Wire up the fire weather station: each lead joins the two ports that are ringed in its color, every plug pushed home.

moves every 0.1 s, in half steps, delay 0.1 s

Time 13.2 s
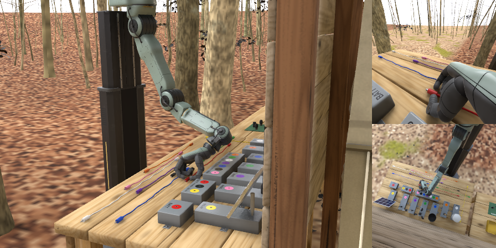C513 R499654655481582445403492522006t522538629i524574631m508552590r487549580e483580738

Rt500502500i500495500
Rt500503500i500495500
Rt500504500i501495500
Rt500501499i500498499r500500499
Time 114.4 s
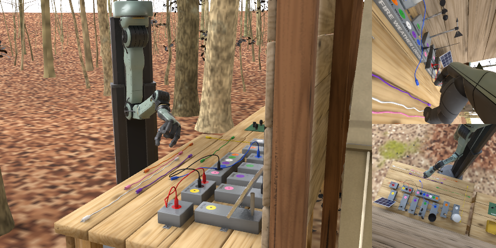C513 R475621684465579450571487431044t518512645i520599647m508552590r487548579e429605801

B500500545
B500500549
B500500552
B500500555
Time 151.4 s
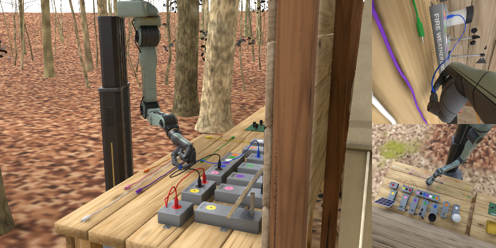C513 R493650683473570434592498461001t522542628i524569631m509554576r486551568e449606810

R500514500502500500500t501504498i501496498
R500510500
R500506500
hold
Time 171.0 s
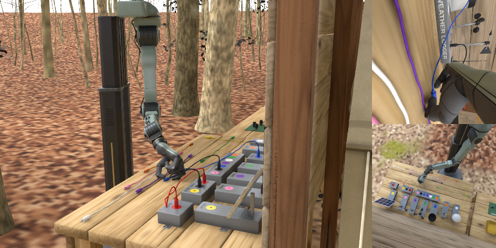C513 R479653656478571433594498467015t522531628i523579630m508552589r487548579e452604786

R500490500
R500474500
R503458504
R504448512
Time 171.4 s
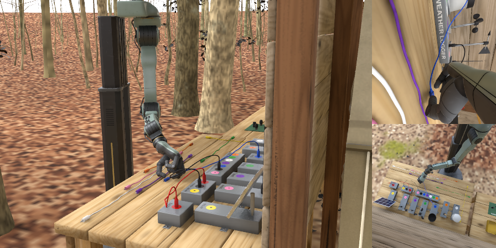C513 R479651656478571433594498467012t522534629i523579630m508552589r487548579e452604786

R504452516
R504474510
hold
hold
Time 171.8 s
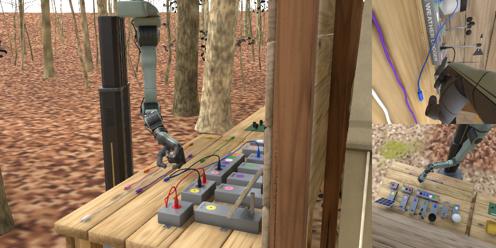C513 R479642658478571433594498467012t522534629i523579630m508552589r487548579e452604788

hold
R500474502501506492500t500498500i500502500
R503446506503514481500
R508424511509520468500
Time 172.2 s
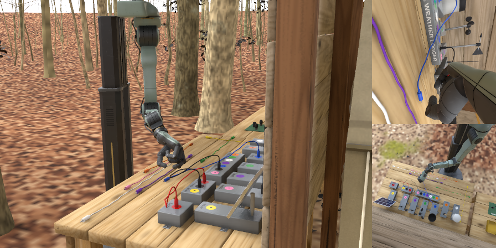C513 R480640658479571433594496466013t522534629i523579630m508552589r487548579e452604788

R517412520514526457500
R528412534519526455500
R538424549524524456500
R547438557528526459500
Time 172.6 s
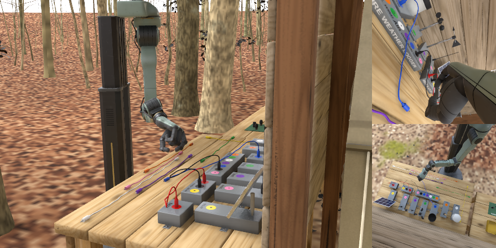C513 R484622663490582444582474448015t522532628i523581630m508552589r487548579e452605790

R553454565533528463500
R555470566533528466500
R557482568534528470500
R557490568533532475500
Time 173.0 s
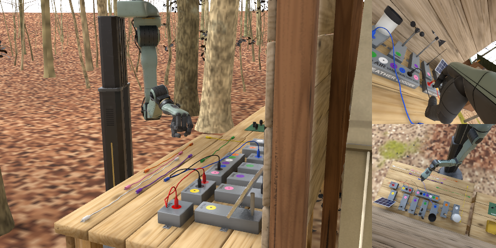C513 R496612678506593464559467427015t522532628i523581631m508552589r487548579e453605794

R557496568533534479500
R559502568532536483500
R559506568530538485500
R557512570528542487500
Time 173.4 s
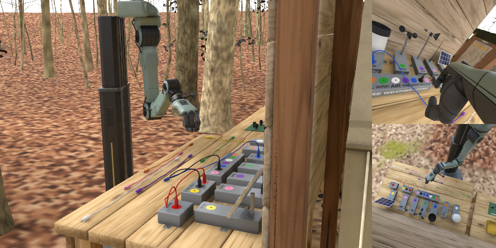C513 R509611694516597484533479408015t522532628i523581631m508552589r487548579e455605797

R557514570527544490500
R559518570525546490500
R560520572523548492500
R560524574522550497500
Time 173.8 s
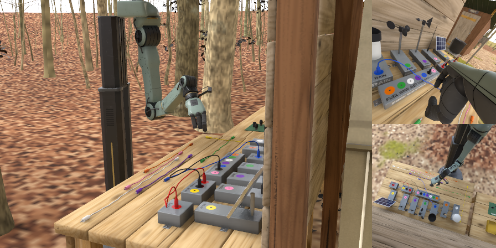C513 R523614710521598496499497400015t522532628i523581631m508552589r487548579e459605798

R562526573520552497500
R557526566516546500500
R545522554512534500500
R528516534508520501500
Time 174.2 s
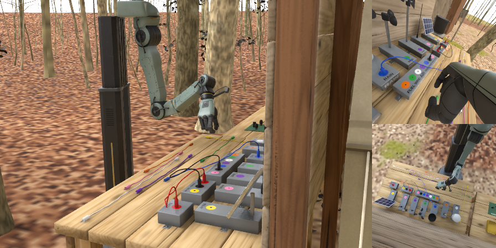C513 R536620725523597501462510408015t522532628i523581631m508552589r487548579e467604796

R512506512504508499500
R502500502
hold
hold
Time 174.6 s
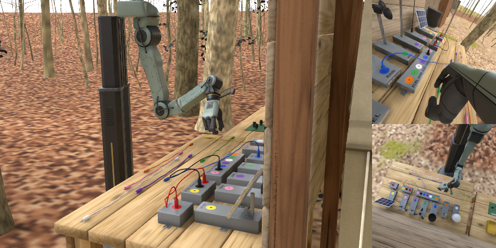C513 R539621730524597501453513413015t522532628i523581631m508552589r487548579e471603796

B500500498
B500500492
B500500482
B500500473
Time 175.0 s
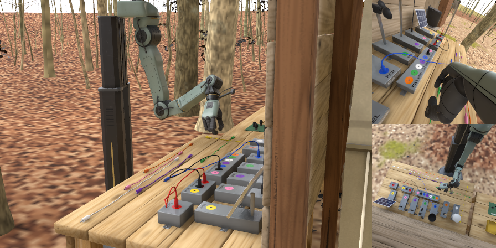C513 R539621729524597501452513413015t522532628i523581631m508552589r487548579e471603795

R500500498 B500500465
R498500498 B500500457
R498500498 B500500451
B500500446
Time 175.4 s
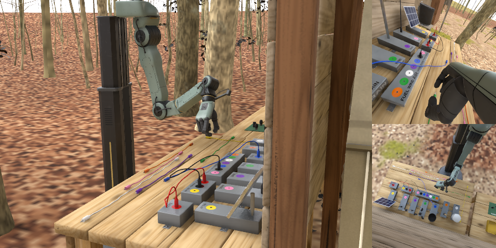C513 R530621718524597499444513418015t522532628i523581631m508552589r487548579e469603791

B500500441
B500500437
B500500436
B500500436
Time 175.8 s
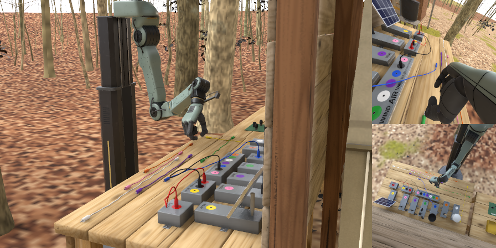C513 R512621702523597495430513430015t522532628i523581631m508552589r487548579e465603785

B500500436
R500500500 B500500438
B500500442
B500500447
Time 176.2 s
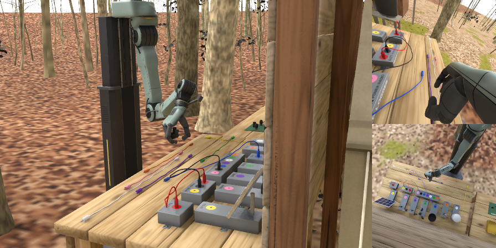C513 R489621688522597490418513445015t522532628i523581631m508552589r487548579e459603778

B500500452
B500500459
B500500466
B500500474
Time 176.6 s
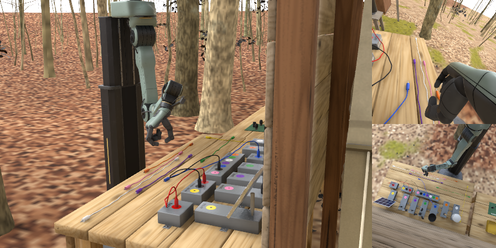C513 R470621680520597487410513458015t522532628i523581631m508552589r487548579e454603774

R502500502 B500500483
hold
hold
R502500500
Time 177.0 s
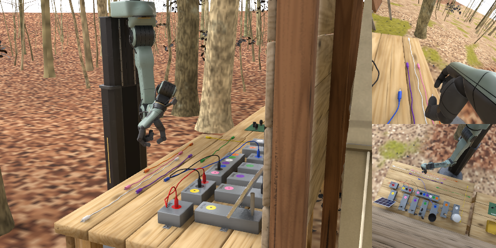C513 R463622678520597486408513463015t522532628i523581631m508552589r487548579e452603773

hold
hold
hold
R510486488494510503500
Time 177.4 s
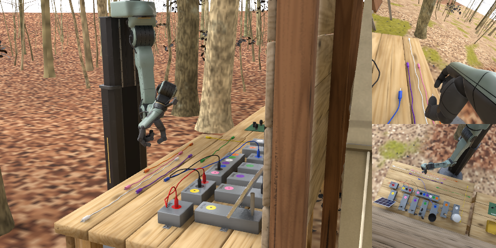C513 R464622678519597486408513462015t522532628i523581631m508552589r487548579e453603773

R524476474489522506500
R544486457483532509500
R558504446479538509500
R561524452479540509500
